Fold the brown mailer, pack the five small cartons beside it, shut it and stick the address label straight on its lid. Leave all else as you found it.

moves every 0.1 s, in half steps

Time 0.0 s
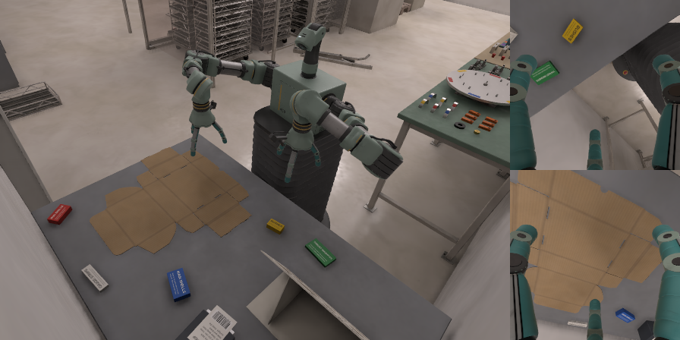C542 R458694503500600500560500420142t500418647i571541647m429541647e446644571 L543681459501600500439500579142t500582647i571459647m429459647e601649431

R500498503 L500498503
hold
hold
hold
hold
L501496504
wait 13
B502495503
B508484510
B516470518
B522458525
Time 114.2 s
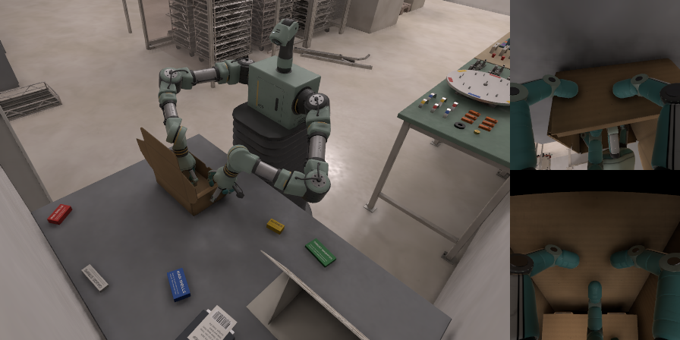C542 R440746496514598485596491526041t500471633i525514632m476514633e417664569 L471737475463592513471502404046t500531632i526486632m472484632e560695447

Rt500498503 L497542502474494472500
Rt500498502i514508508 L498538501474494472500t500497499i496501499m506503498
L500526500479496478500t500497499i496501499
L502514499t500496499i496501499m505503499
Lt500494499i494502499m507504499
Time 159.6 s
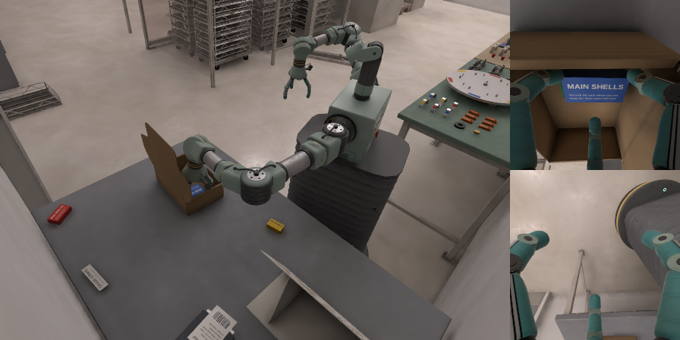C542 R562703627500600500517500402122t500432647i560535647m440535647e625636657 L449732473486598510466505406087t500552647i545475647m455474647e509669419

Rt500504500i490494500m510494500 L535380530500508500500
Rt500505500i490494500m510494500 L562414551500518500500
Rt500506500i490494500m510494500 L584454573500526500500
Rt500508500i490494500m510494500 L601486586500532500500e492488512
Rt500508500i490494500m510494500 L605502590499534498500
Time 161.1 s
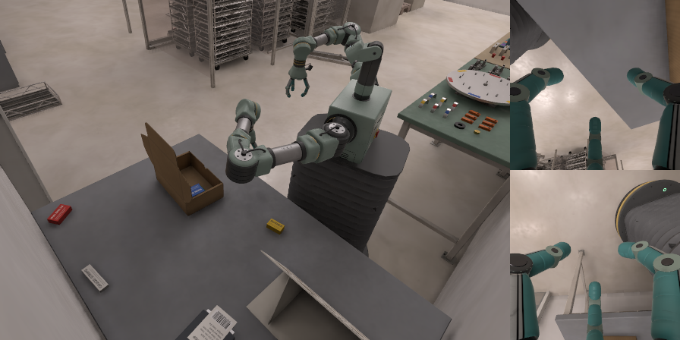C542 R562703627500600500517500402066t500458646i536520646m465520647e625636657 L496717515492599515425504434087t500552647i545475647m455474647e497664435

hold
hold
hold
hold
B501498503
B502494509
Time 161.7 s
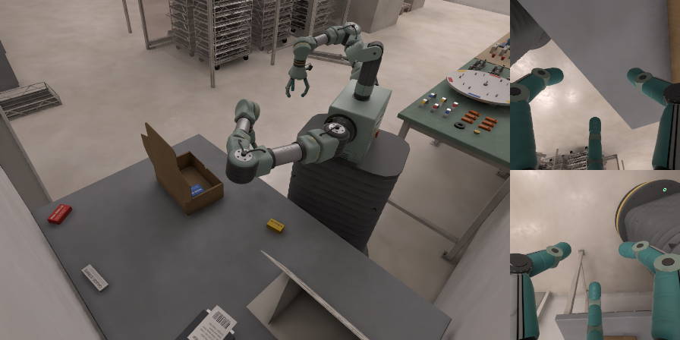C542 R562703627500600500517500402067t500459646i536521646m464520647e625636657 L496717515493599516425505434087t500552647i545475647m455474647e498665435

B504489516
B505484523
B507480530
B509476537
B511472543
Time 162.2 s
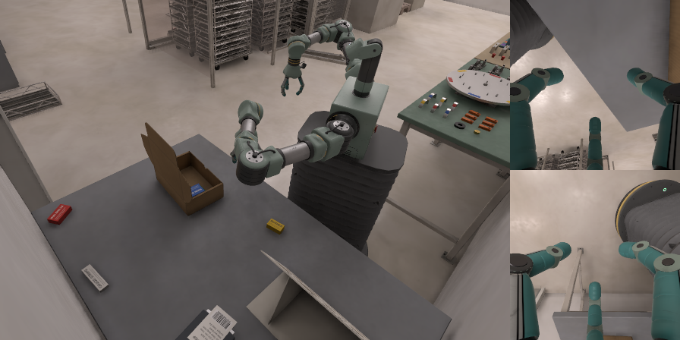C542 R554703631500600500526500403067t500459646i536521646m464520647e614636667 L499717513492599515431505428087t500552647i545475647m455474647e507665434

B512467549
B514463554
B516460560
B517457565
B518454570
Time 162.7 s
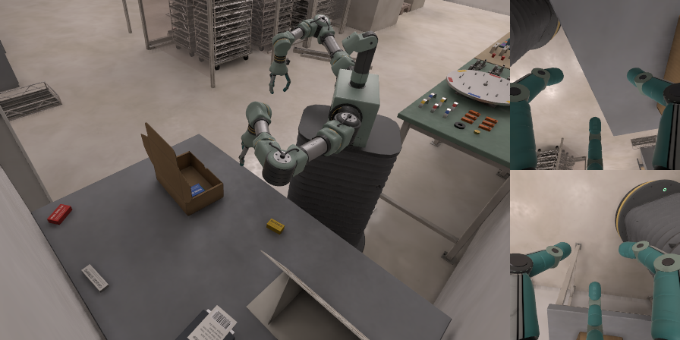C542 R536703637500600500545500410067t500459646i536521646m464520647e588636684 L505717510489599513447505416087t500552647i545475647m455474647e529665435

B520451574
B521449578
B522447582
B523445585
B524443587
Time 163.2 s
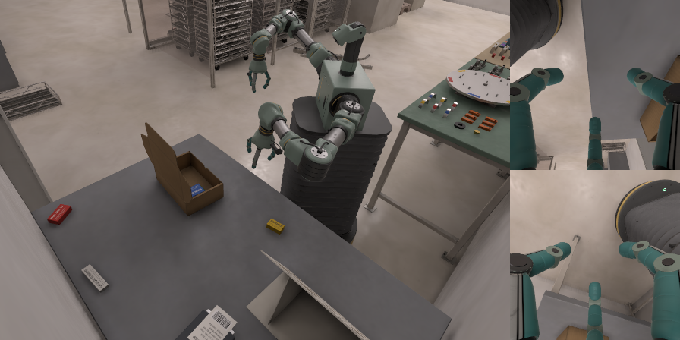C542 R512703639500600500565500424067t500459646i536521646m464520647e546636699 L513717509486599510469505405087t500552647i545475647m455474647e558665443

B525442588
B525441589
B525441590
B525441591
B525441591
